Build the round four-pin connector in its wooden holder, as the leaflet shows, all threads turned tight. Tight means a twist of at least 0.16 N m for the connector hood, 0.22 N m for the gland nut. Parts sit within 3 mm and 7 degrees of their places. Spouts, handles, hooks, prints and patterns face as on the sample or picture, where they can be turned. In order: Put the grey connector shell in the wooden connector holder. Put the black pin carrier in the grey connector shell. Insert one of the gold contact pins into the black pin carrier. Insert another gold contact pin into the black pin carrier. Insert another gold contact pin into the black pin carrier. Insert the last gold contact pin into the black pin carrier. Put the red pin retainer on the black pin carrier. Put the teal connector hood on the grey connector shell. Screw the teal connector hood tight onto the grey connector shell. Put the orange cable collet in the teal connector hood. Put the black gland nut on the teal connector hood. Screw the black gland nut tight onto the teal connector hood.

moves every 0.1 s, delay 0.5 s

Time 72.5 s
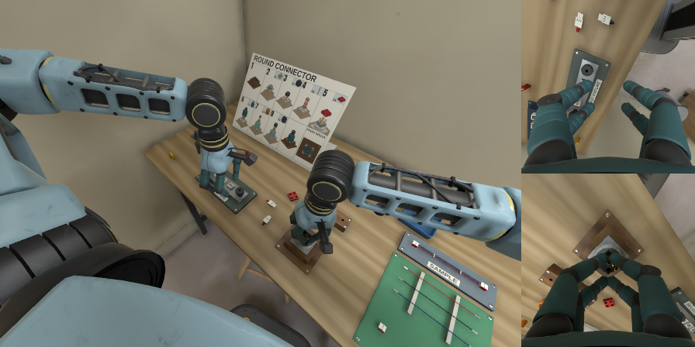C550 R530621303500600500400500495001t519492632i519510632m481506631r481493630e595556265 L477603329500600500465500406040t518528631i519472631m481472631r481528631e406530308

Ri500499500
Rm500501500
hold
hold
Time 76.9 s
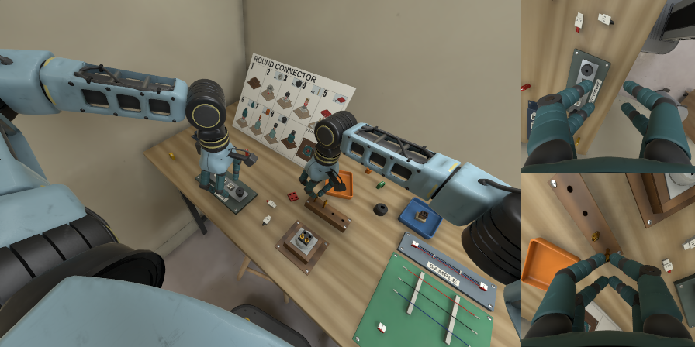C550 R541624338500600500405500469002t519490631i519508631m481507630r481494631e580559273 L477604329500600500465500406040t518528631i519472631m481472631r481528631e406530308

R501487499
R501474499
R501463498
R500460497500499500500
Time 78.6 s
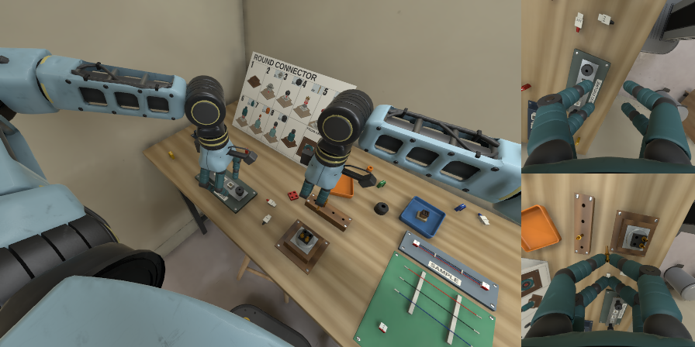C550 R532601314500600501463501407001t519491630i519508631m481506630r481494630e593547266 L477602329500600500465500406040t518528631i519472631m481472631r481528631e405530308

hold
hold
hold
hold
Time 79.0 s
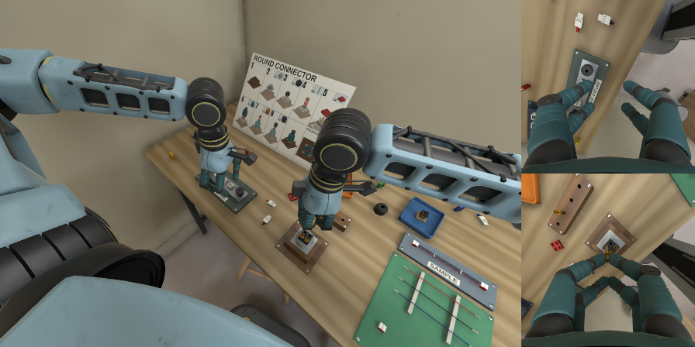C550 R528602302500600501503501400001t519491630i519508631m481506630r481494630e595549265 L477603329500600500465500406040t518528631i519472631m481472631r481528631e406530309

hold
hold
hold
R500500498
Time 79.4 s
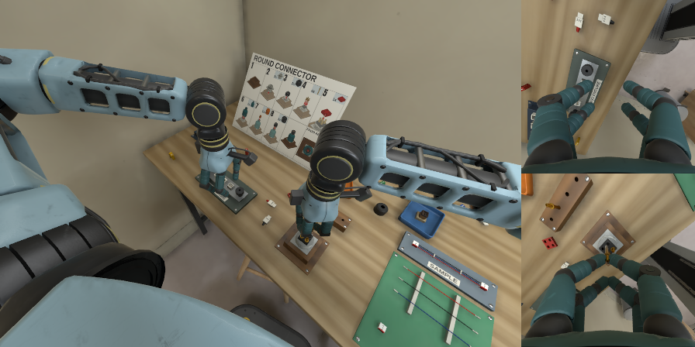C550 R527605301500600500505500400001t519491630i519508631m481506630r481494630e595550265 L477603329500600500465500406040t518528631i519472631m481472631r481528631e406530308

R500501497
R499503496
R500505497
R500506498
R500507498
R500506498
R500505498
R500504499
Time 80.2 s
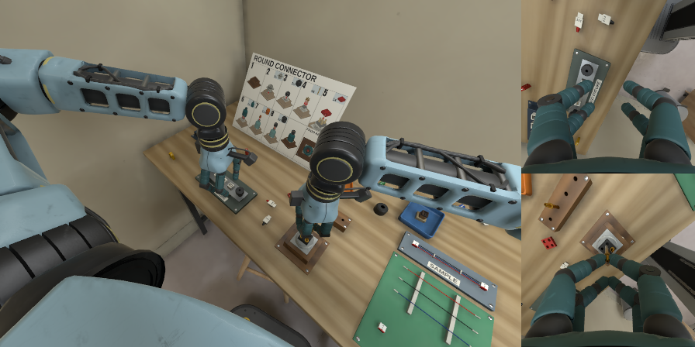C550 R527606301500600500505500400001t519491630i519508631m481506630r481494630e595550265 L477603329500600500465500406040t518528631i519472631m481472631r481528631e406530308

R501503499
R501503499
R501502499
R500502499
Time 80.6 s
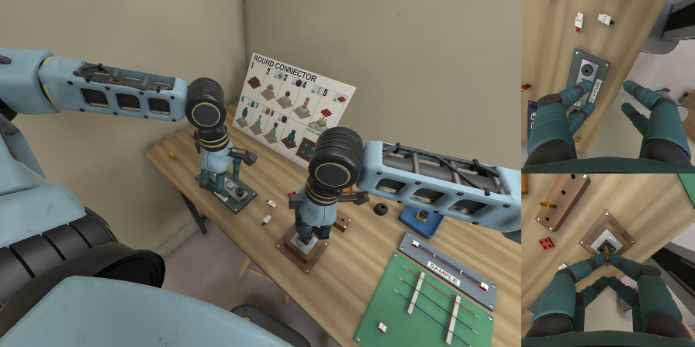C550 R527608301500600500505500400001t519491630i519508631m481506630r481494630e595551265 L477603329500600500465500406040t518528631i519472631m481472631r481528631e406530308

R500502499
R500503499
R501505499
R501506499
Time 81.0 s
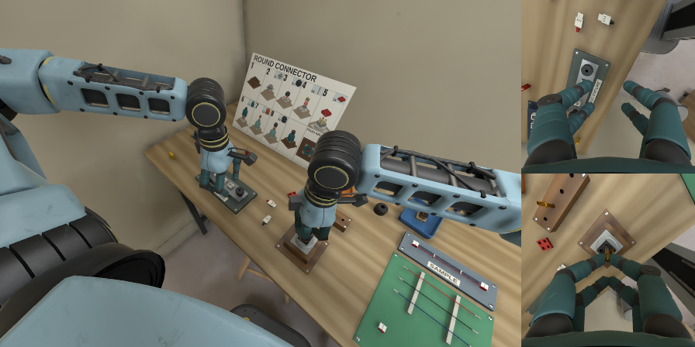C550 R527609301500600500505500400001t519491630i519508631m481506630r481494630e595552265 L477603329500600500465500406040t518528631i519472631m481472631r481528631e406530308

R501507499
R501507499
R501507499
R500506500
